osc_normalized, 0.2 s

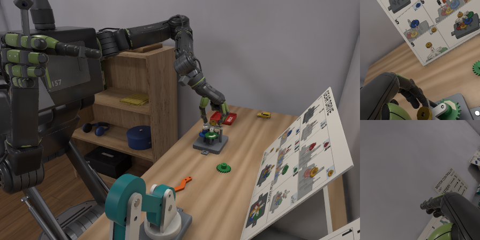R 538 -247 428, 95 32 -2, 32 -92 23, 96, tips 15 -12 123, 21 106 124, 4 106 125, -13 107 122, -28 104 102. L 507 280 101, 1 1 -100, -94 -34 -1, 36, tips 14 -22 125, 23 -72 125, 6 -72 126, -10 -40 66, -22 -39 59. Base. Camera 878 -458 491, -52 74 -43, 82 57 -1

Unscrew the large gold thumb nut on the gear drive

[0.000, 0.003, 0.001, 0.000, 0.000, 0.000, -1.00, 0.000, 0.000, 0.000, 0.000, 0.000, 0.000, 0.000, 0.000, 0.000, 0.000, 0.000, 0.000, 0.000, 0.000, 0.000, -0.002, 0.004, -0.004, 0.007, 0.005, -0.557, 0.26, 0.000, 0.000, 0.000, 0.000, 0.000, 0.000, 0.000, 0.000, 0.000, 0.000, 0.000, 0.000, 0.000, 0.000, 0.000, 0.000, 0.000, 0.000]
